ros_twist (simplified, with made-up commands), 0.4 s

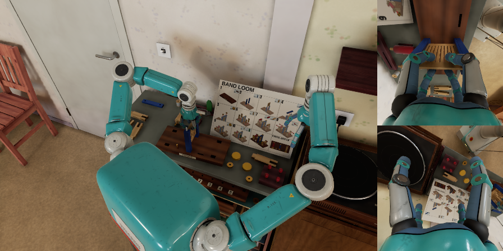R 525 -247 359, 0 0 -100, 1 100 0, 126, tips 0 -73 123, 72 0 123, 0 72 123, -72 0 123. L 403 229 166, 4 5 -100, -37 -93 -6, 30, tips 0 22 123, 22 0 123, 0 -22 122, -22 0 123. Base. Camera -191 -486 1125, 44 54 -72, 72 -69 -8

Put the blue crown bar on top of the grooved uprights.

right_twist: {linear: {x: 0.000, y: 0.000, z: 0.000}, angular: {x: 0.00, y: 0.00, z: 0.00}}
right_gripper: {position: 0.126}
right_thumb: {thumb_x: 0.000, thumb_y: 0.000, thumb_z: 0.000}
right_index: {index_x: 0.000, index_y: 0.000, index_z: 0.000}
right_middle: {middle_x: 0.000, middle_y: 0.000, middle_z: 0.000}
right_ring: {ring_x: 0.000, ring_y: 0.000, ring_z: 0.000}
left_twist: {linear: {x: 0.005, y: 0.020, z: 0.101}, angular: {x: -0.01, y: -0.02, z: 0.27}}
left_gripper: {position: 0.060}
left_thumb: {thumb_x: 0.000, thumb_y: 0.037, thumb_z: -0.001}
left_index: {index_x: 0.038, index_y: 0.000, index_z: -0.001}
left_middle: {middle_x: 0.000, middle_y: -0.035, middle_z: -0.001}
left_ring: {ring_x: -0.035, ring_y: 0.000, ring_z: -0.001}
cmd_vel: {linear: {x: 0.000, y: 0.000}, angular: {z: 0.000}}
